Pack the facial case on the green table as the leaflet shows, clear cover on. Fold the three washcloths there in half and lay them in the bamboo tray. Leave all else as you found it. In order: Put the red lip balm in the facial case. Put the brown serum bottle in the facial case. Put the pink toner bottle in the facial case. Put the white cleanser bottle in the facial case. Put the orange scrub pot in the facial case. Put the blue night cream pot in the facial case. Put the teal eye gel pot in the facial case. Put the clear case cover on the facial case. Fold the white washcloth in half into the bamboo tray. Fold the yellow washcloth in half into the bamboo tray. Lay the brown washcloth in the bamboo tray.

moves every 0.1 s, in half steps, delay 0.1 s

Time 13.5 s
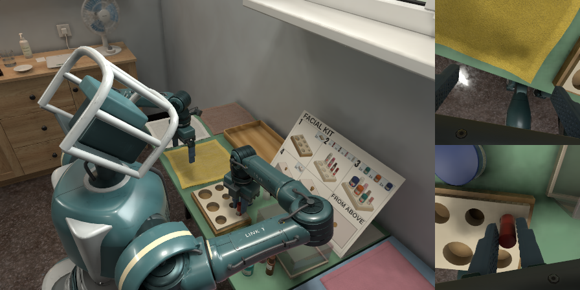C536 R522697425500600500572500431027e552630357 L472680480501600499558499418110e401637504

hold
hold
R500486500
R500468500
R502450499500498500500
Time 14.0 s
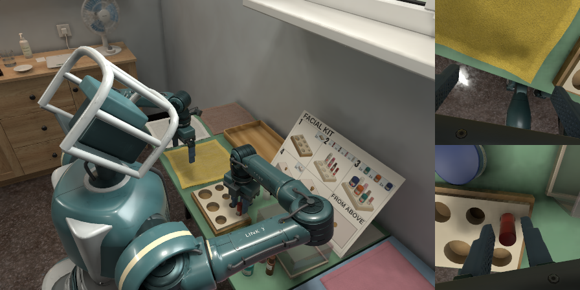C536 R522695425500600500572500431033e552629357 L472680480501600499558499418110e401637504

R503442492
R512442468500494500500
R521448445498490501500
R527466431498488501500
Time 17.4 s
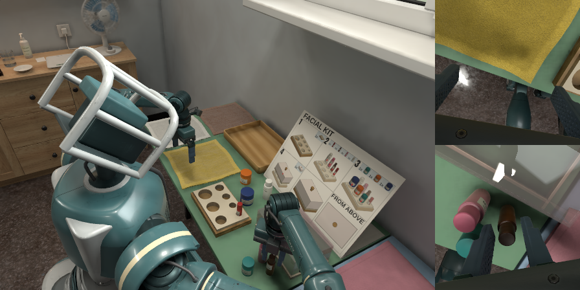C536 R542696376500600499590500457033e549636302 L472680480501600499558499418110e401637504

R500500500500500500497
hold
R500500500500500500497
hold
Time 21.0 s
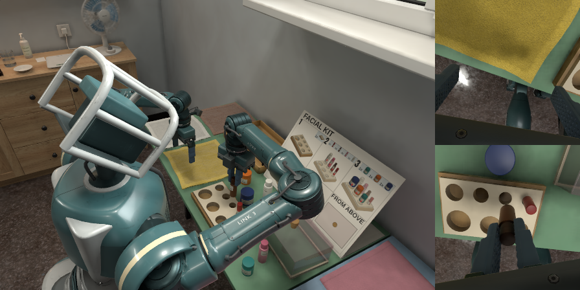C536 R517676434499600500573500432017e546618365 L471680480501600499558499418110e401637504

R500544500
R500524500
hold
hold
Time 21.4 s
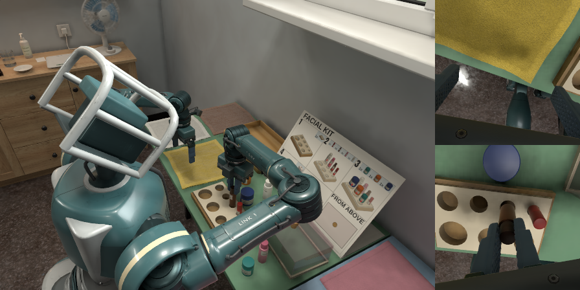C536 R517686435500600500573500431017e547623366 L472680480501600499558499418110e401637504

hold
R502500499
R502502499
R500506500
R500508500
R500508500
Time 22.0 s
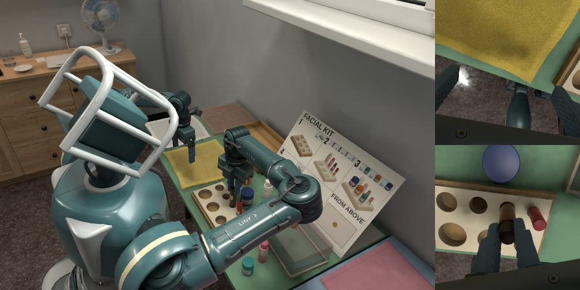C536 R518687435500600500573500431017e547623366 L472680480501600499558499418110e401637504

R500508500
R500508500
R500508500
R500508500
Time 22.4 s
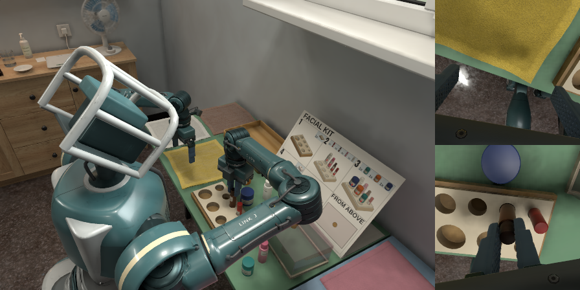C536 R518688435500600500573500431017e547624366 L472680480501600499558499418110e401637504

R500508500
R500508500
R500508500
R500508500
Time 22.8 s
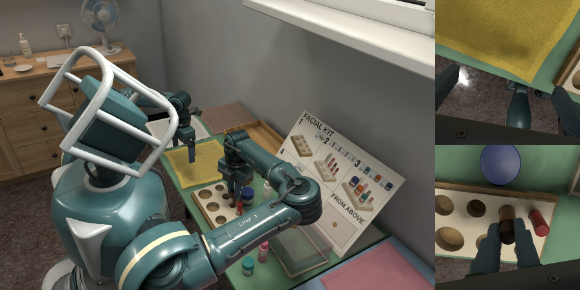C536 R518690435500600500573500431017e547625366 L472680480501600499558499418110e401637504

R500508500
R500508500
hold
R500504500
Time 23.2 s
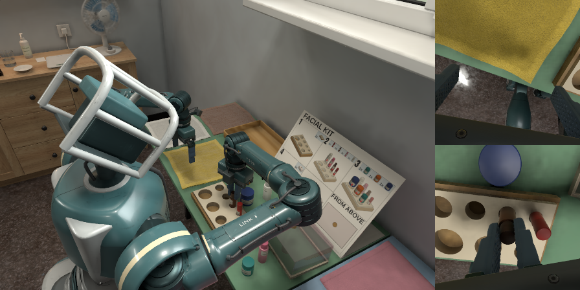C536 R518692435500600500573500431017e547625367 L472680480501600499558499418110e401637504

R500504500
R500504500
R500504500
R500504500
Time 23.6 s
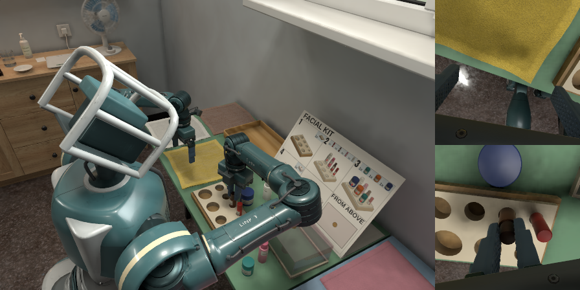C536 R518693435500600500573500431017e547626367 L472680480501600499558499418110e401637504

R500504500
R500506500
hold
R500500500
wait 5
R500500500500500500511
hold
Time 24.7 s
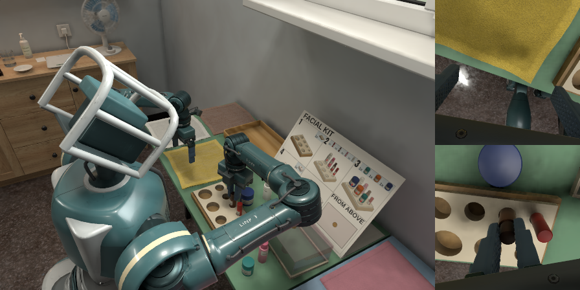C536 R518693435500600500573500431017e547626367 L471680480501600499558499418110e401637504

hold
hold
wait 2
R500484500
R500464497500500500503
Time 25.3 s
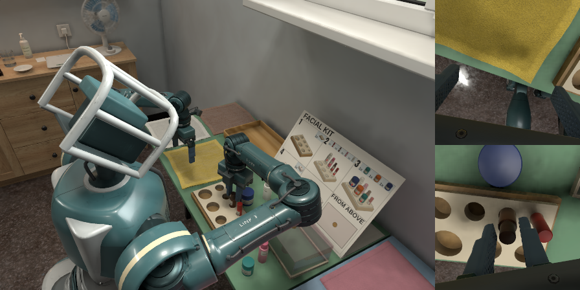C536 R518693435500600500573500431028e547626367 L472680480501600499558499418110e401637504

R503448492500498500500
R507446481500496500506
R519456455500492500500
R529470427500488500500
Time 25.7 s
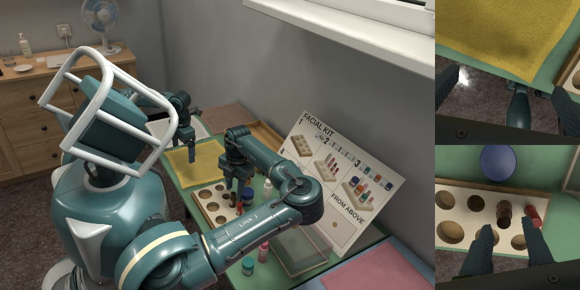C536 R518684433500600500574500432035e547622364 L471680480501600499558499418110e401637504

R536488413500488500500
R536496413500490500504e521498408
R536502413499490498500
R536502413497490500503
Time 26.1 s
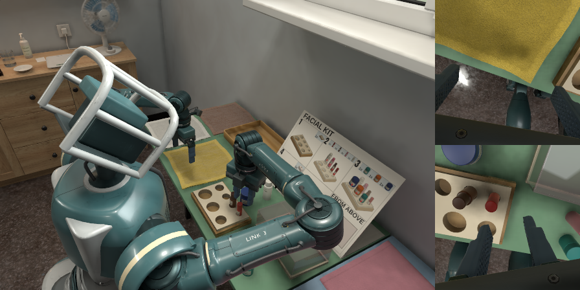C536 R525680417500600501579500438039e552621347 L472680480501600499558499418110e401637504

R536504413498490501500
R536506416500490500500
R532510421500490500500
R527516431498490501500e491516426
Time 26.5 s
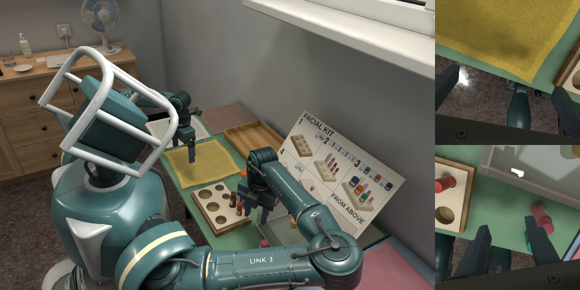C536 R532680399500600501583500444042e554624327 L472680480501600499558499418110e401637504

R522520449498492501500
R515520466
R508514482499498498500
hold
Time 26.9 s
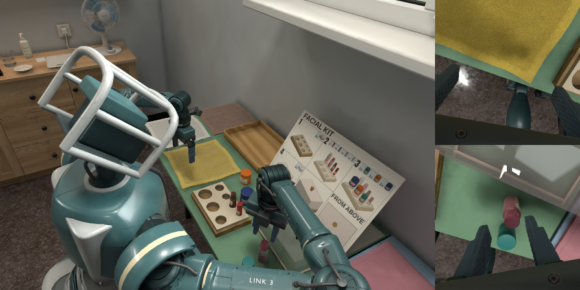C536 R537684387499600500586501449042e552627314 L471680480501600499558499418110e401637504

hold
hold
R500508500
R500520500
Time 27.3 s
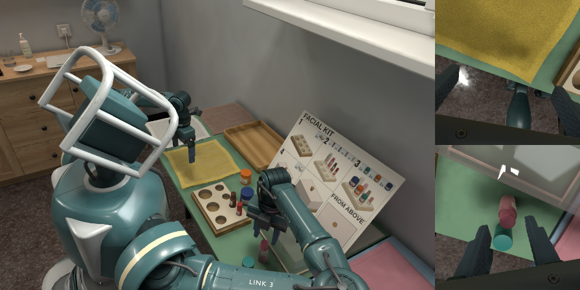C536 R537685387500600500586500449042e552628313 L471680480501600499558499418110e401637504

R500534500
R500542500
R501548502
R503548500
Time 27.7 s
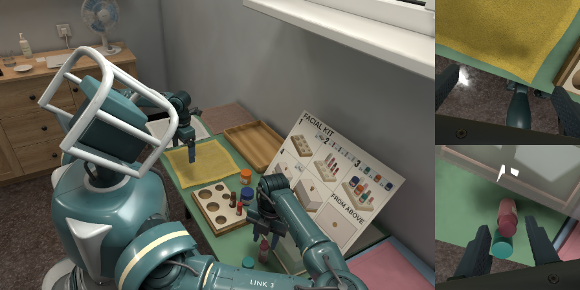C536 R537691387500600500586500449042e553630313 L472680480501600499558499418110e401637504

R500538500
R500526500
R500514500
hold
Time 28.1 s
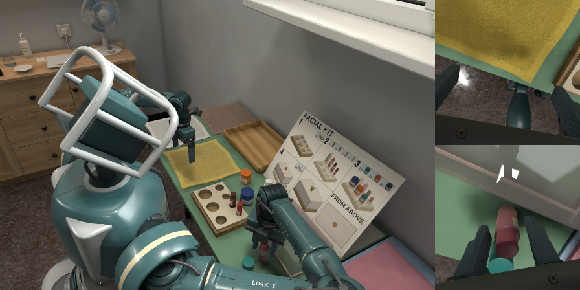C536 R538699386500600500586500449042e553634314 L472680480501600499558499418110e401637504

R500500500
hold
R500500500500500500496
hold
hold
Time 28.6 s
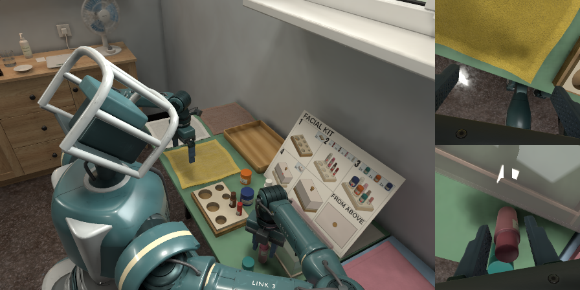C536 R538700386500600500586500449038e554634314 L472680480501600499558499418110e401637504

R500500500500500500496
hold
R500500500500500500496
hold
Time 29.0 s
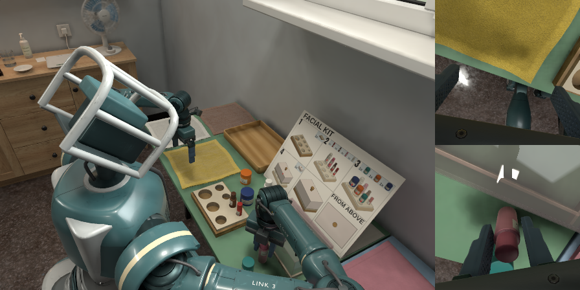C536 R538700386500600500586500449030e554634314 L472680480501600499558499418110e401637504

R500500500500500500496
hold
R500500500500500500496
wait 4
R500484500
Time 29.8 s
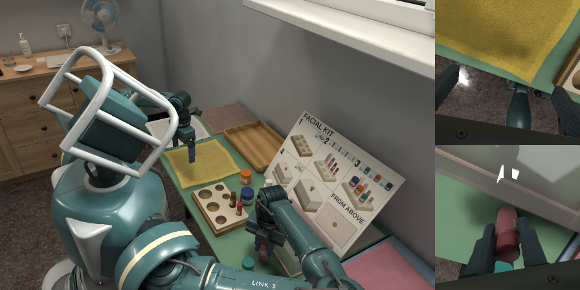C536 R538700386500600500586500449026e554634314 L472680480501600499558499418110e401637504

R498466501500502500500e497478497
R497448503500508500500
R494440505500512500500
R488438513500520500500
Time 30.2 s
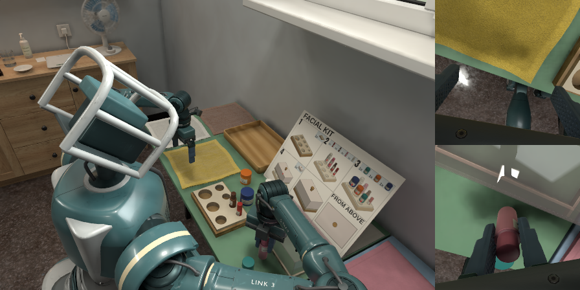C536 R537694387500600500585500447026e553631314 L471680480501600499558499418110e401637504

R483440523500528500500
R477448531500534500500
R473456536500534500500
R473468536500534500500
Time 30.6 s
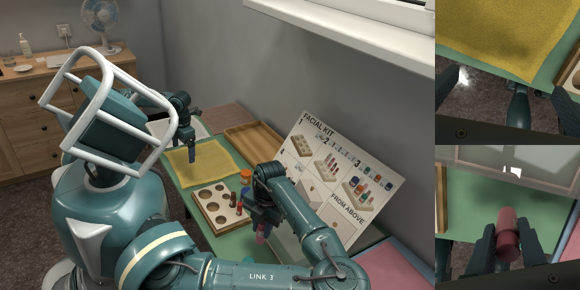C536 R534681391500600500574500433026e553625318 L471680480501600499558499418110e401637504

R475476538500534500500e498470544
R475482538500534500500
R477486541500534500500
R479488542500534500500
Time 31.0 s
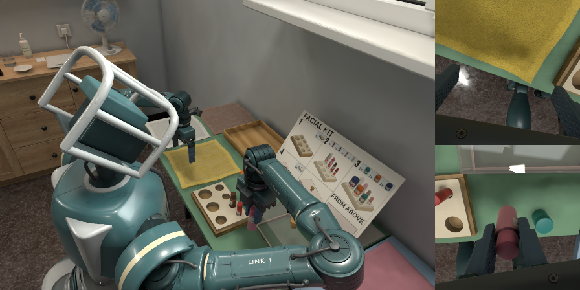C536 R529676399500600500555500417026e553619328 L472680480501600500558499418110e401637504

R480490544501534502500
R478490545501532502500
R478492545500532500500
R480494547500534500500
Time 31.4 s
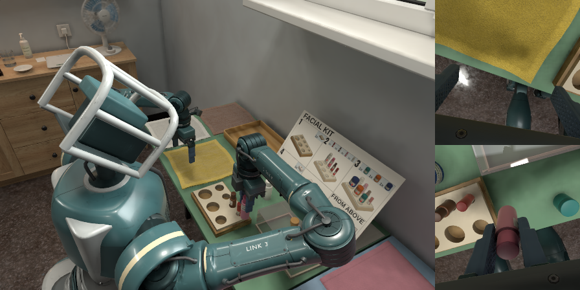C536 R524674408500600500533500406026e552616338 L472680480501600500558499418110e401637504

R480498547500534500500
R480500547500534500500
R480500547500534500500e482484550
R481500548500534500500e481484548
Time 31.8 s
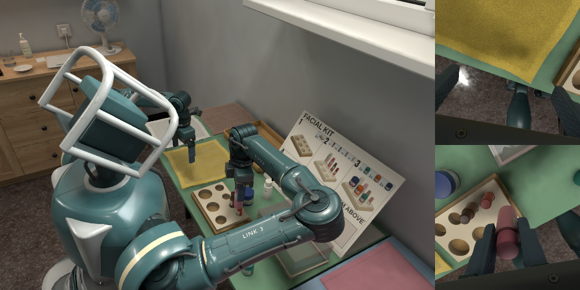C536 R520673418500600500509500400026e549614349 L472680480501600500558499418110e401637504

R484502551502532499500
R484504551502532499500
R485504553501534502500
R485504553501534502500
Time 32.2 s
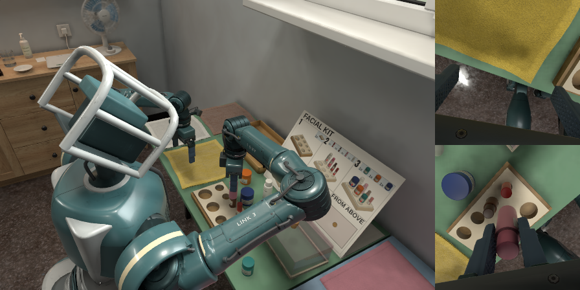C536 R516673428500600500485500401026e545611360 L472680480501600500558499418110e401637504

R485508553500534500500
R485520556500534500500
R488532556500532500500
R493550541500524500500
